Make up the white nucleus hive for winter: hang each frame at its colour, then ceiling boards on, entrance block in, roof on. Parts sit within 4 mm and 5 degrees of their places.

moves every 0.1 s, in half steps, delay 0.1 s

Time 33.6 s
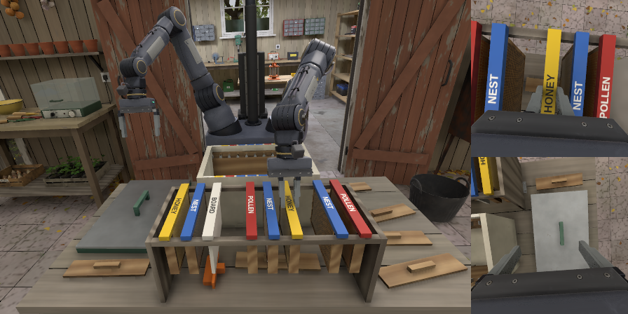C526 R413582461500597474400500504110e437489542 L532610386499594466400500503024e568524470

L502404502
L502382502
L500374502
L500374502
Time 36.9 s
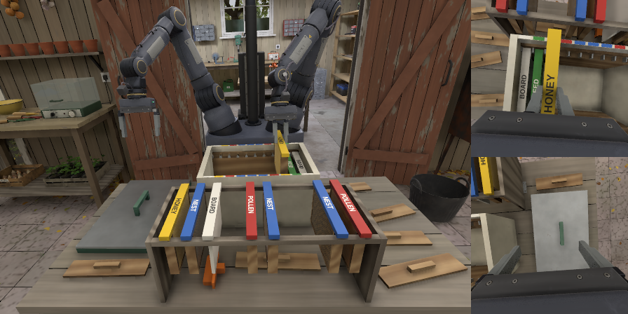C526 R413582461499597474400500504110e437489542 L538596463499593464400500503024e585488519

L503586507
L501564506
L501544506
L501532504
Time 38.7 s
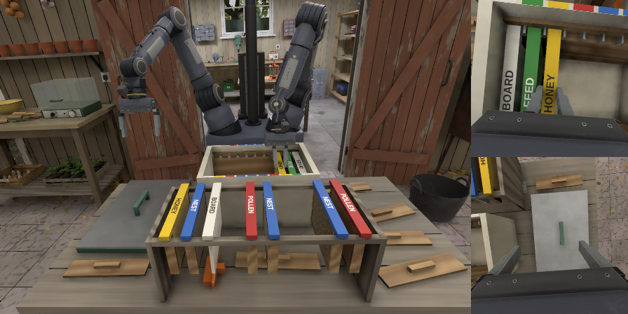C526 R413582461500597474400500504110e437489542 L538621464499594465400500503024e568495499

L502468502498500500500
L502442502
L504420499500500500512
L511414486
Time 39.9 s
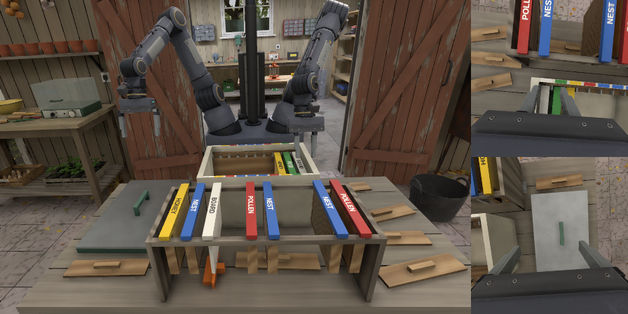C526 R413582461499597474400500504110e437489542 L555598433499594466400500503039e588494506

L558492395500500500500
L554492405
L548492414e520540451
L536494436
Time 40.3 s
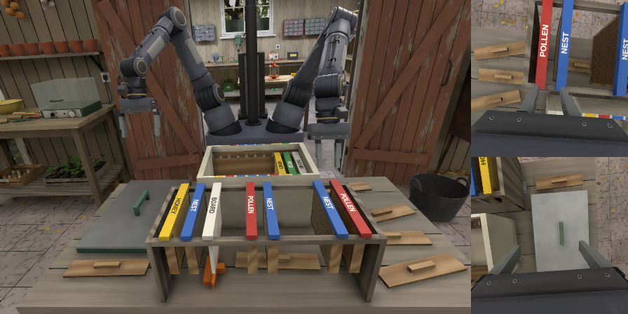C526 R413582461499597474400500504110e437489542 L565597415499594466400500503039e592501496

L525496458
L512498482
hold
L500498502
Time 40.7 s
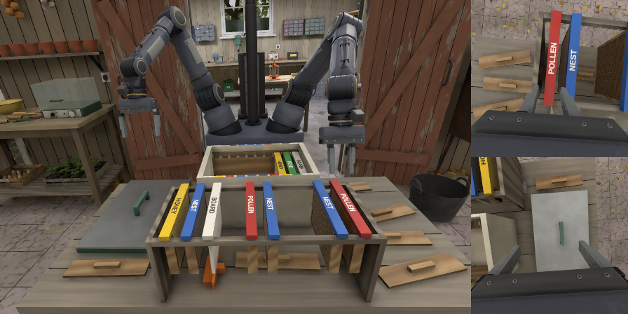C526 R413582461499597474400500504110e437489542 L571597405499594466400500503039e594506491

hold
L500498500
L498504489
L497512475
L496524448
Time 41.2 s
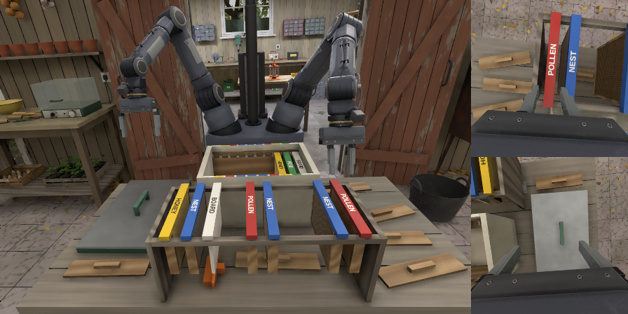C526 R413582461499597474400500504110e437489542 L571597403499594466400500503039e594506490

L496532428500502500492
L497542424
L498544438
L499540463
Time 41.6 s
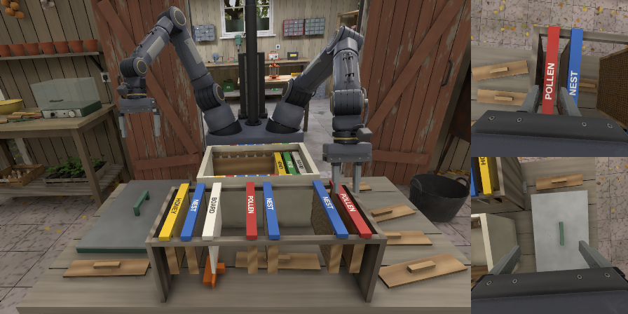C526 R413582461499597474400500504110e437489542 L570605389499594466400500504035e592516479

L499530484
L501516496
hold
hold
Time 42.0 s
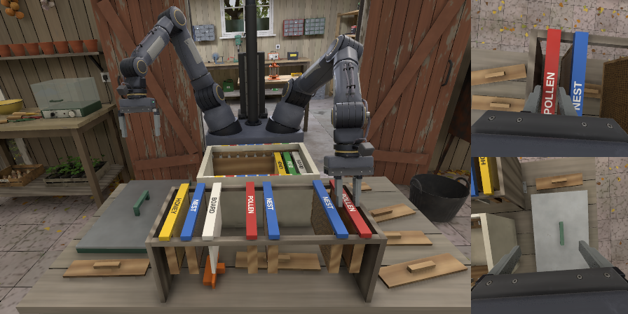C526 R413582461499597474400500504110e437489542 L570610385499594466400500504031e590522474

L499498504500500500468
hold
L500498502
hold
hold
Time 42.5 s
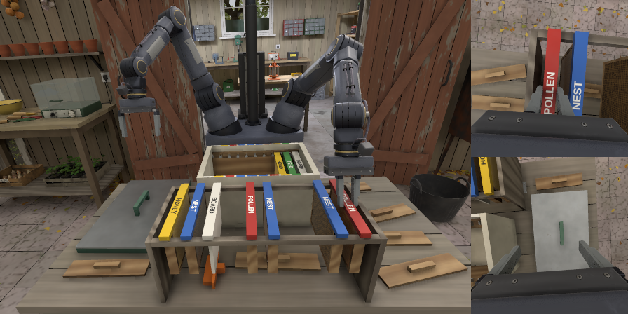C526 R413582461499597474400500504110e437489542 L570610385499594466400500504024e590522474

hold
L502486502
L502468502
L500436500
L500408500498500500500
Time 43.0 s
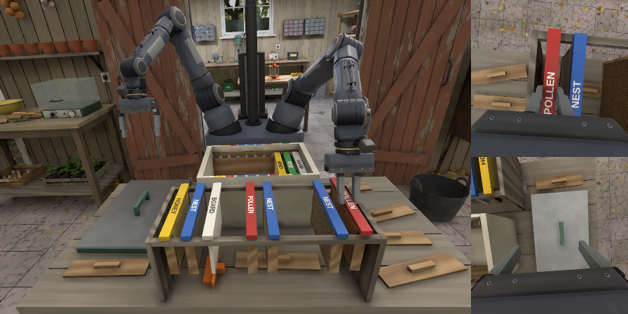C526 R413582461499597474400500504110e437489542 L570607385499594467400500504024e590522475

L500384502
L501382504
L500378502
L499388506
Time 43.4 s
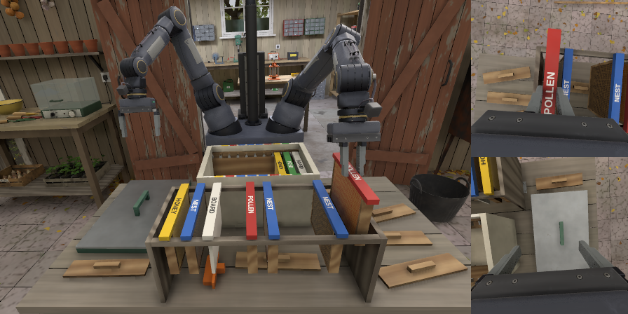C526 R413582461499597474400500504110e437489542 L570585385499594466400500504024e589515480

L490406518
L482432539
L468464567e510458549
L458482587
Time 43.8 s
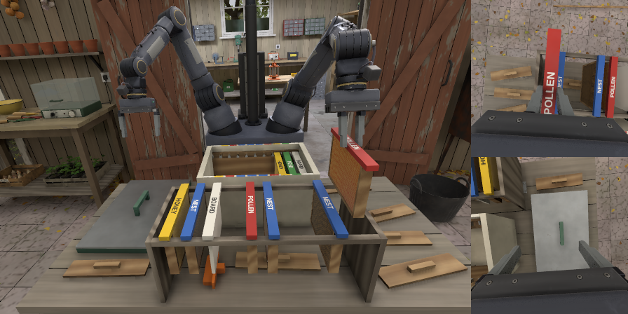C526 R413582461499597474400500504110e437489542 L567568390499594466400500504024e588509485

L451496602
L448498606
L447498608
L447498608
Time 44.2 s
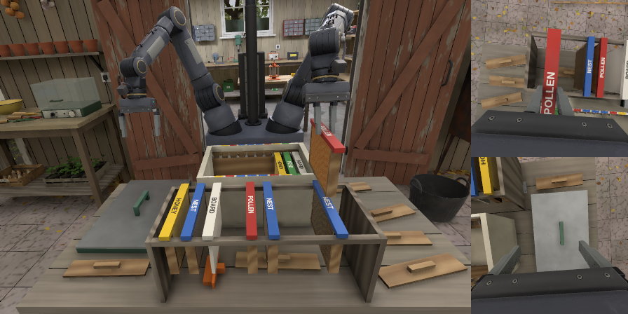C526 R413582461499597474400500504110e437489542 L557568410499594465400500503024e590498499

L448498606
L447500608
L448498604
L448500606
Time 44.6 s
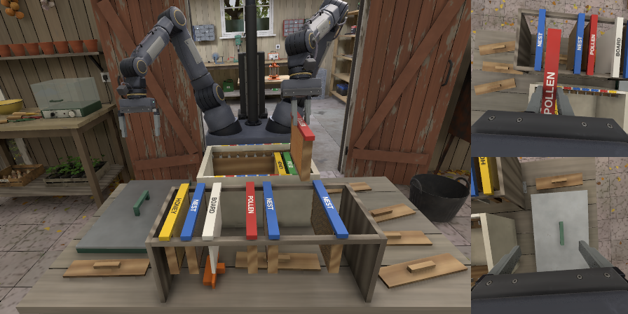C526 R413582461499597474400500504110e437489542 L546568432499594466400500503024e590492512

L448500606
L447504608
L451512598
L460520584
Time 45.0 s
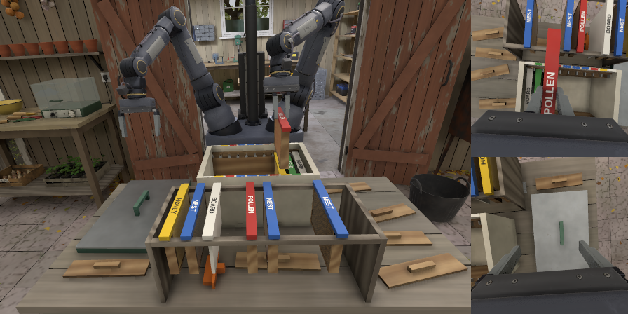C526 R413582461500597474400500504110e437489541 L535569453499594465400500503024e590488523

L471518561
L482512539
L492504519
L498500508
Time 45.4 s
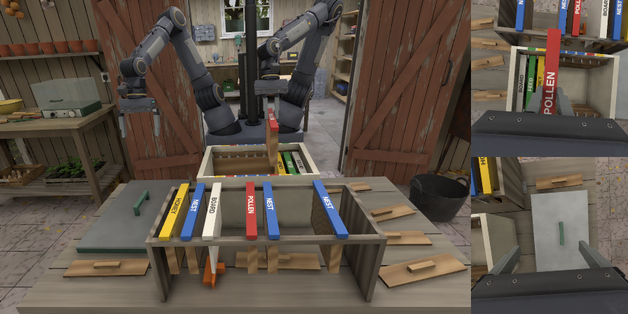C526 R413582461500597474400500504110e437489541 L529573464499594466400500503024e589488525

hold
hold
L500508502
L498526502
L500556502
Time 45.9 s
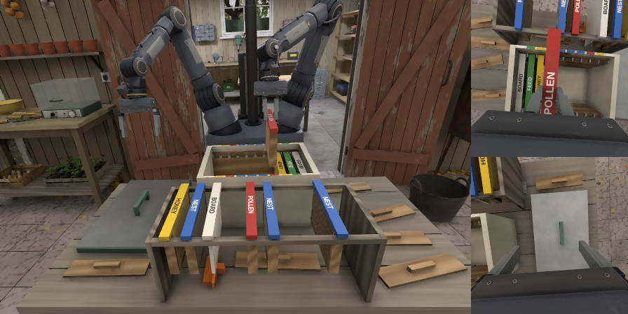C526 R413582461499597474400500504110e437489541 L529575464499594466400500503024e589488525

L502580502
L502600502
L502608502
L501610504e448522424
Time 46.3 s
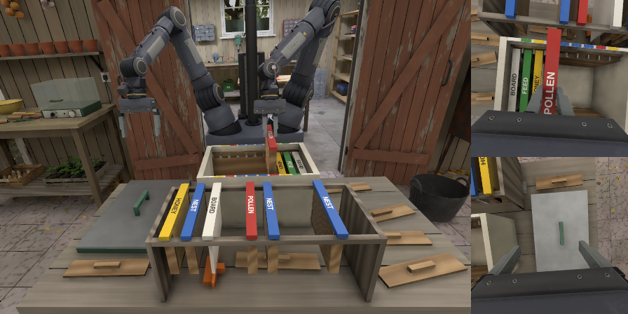C526 R413582461499597474400500504110e437489541 L529590464499594465400500503024e584489517

L503608505
L503588505
L503568505
L501544504
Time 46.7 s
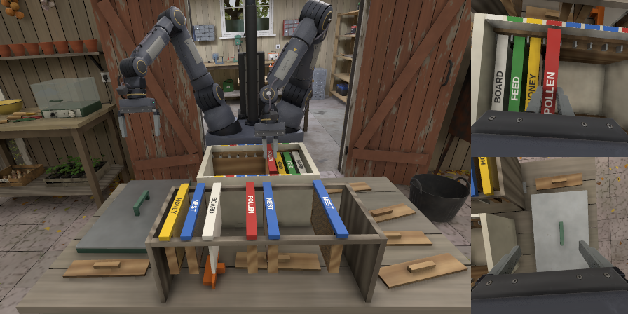C526 R413582461499597474400500504110e437489541 L529611464499594466400500504024e572493502

L502530502
L504522503
L504518503
L504508503
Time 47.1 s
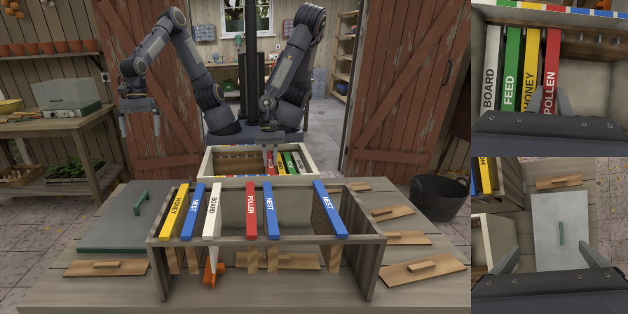C526 R413582461499597474400500504110e437489542 L529620464499594466400500504024e566496497

hold
hold
L502500502500500500510
L502500502500500500503
hold
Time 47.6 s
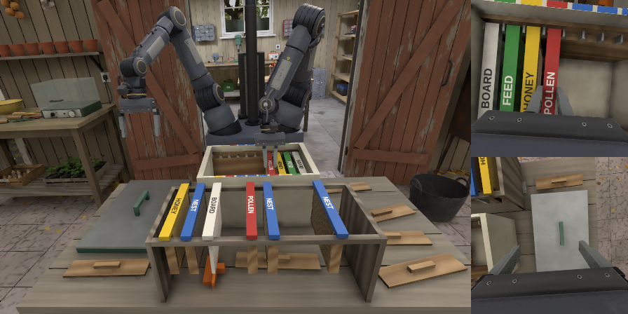C526 R413582461500597474400500504110e437489541 L529621464499594466400500504024e565497496

L502496502
hold
L504496501
L502494500
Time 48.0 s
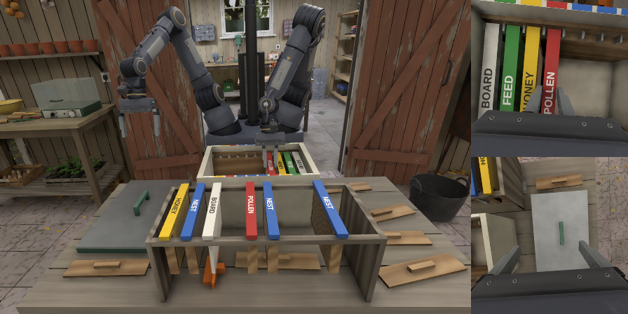C526 R413582461500597474400500504110e437489541 L529621464499594466400500504027e565497496

L502486500
L502472502
L502444502
L502420498500500502512
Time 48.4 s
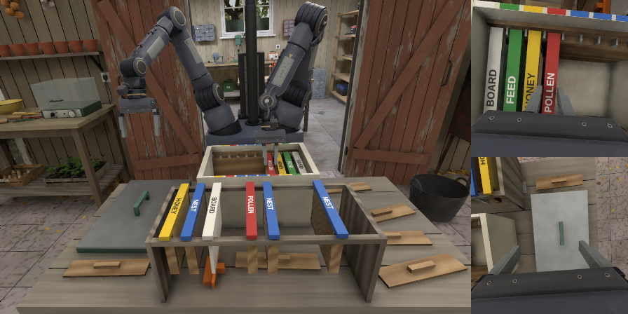C526 R413582461500597474400500504110e437489541 L529617464499594466400500504027e567496498

L509414486
L519426467
L531452439
L542472415
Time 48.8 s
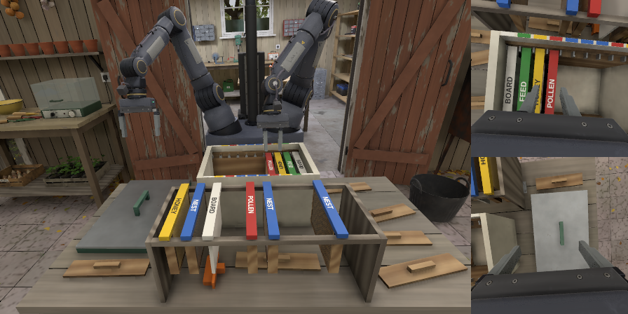C526 R413582461500597474400500504110e437489541 L531601460498594466400499503039e579491508

L551486398
L554492397
L554494397
L555492393498498500500
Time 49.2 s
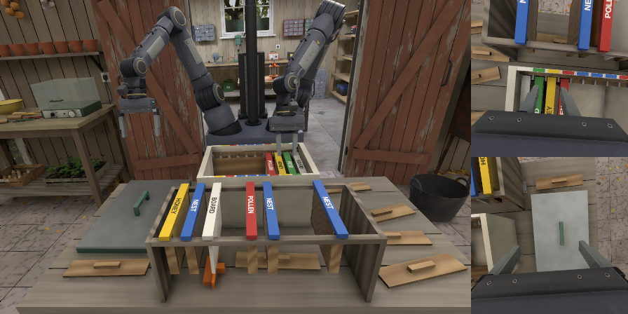C526 R413582461500597474400500504110e437489541 L541598439498594466400499503039e585494504

L552492396
L549492398
L549494402e520540453
L545494411e517540455
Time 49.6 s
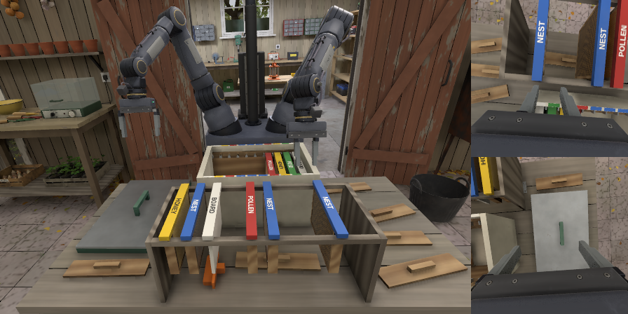C526 R413582461499597474400500504110e437489542 L552597417499594466400500502039e588500495

L534494435e511532467
L521494459e504520478
L509496484
hold
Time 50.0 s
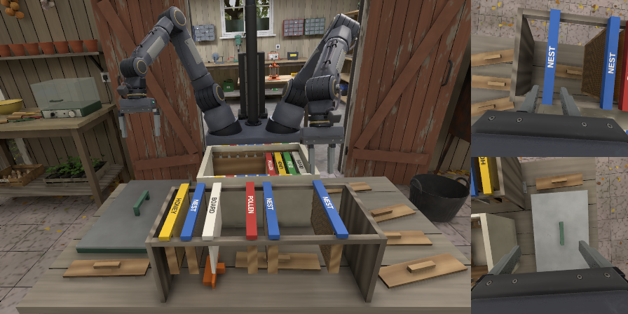C526 R413582461499597474400500504110e437489542 L558596405499594466400500502039e591507488

hold
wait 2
L500504490
L499512473
L499526447
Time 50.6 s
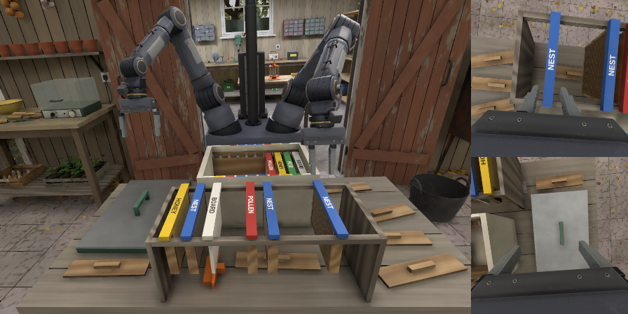C526 R413582461499597474400500504110e437489542 L558597403499594466400500503039e591507487

L498536428500500500492
L497542424
L498544438498502500500
L499538463
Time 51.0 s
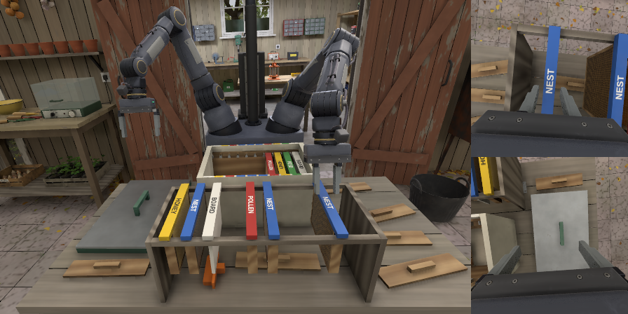C526 R413582461499597474400500504110e437489542 L557605389499594466400500503039e588518477

L501530484
L501516496
hold
L500500502500500500500
